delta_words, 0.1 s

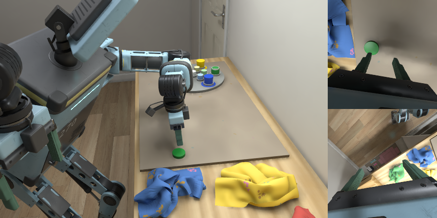R -254 359 366, 0 100 0, 32 0 95, 110. L 18 618 802, 9 100 0, -3 0 100, 60. Base. Camera 1484, -3 53 85, 100 6 0

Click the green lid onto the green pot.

R right 0 tipaway 0 L left 7 down 10 near 32 tipaway 0 B500500500
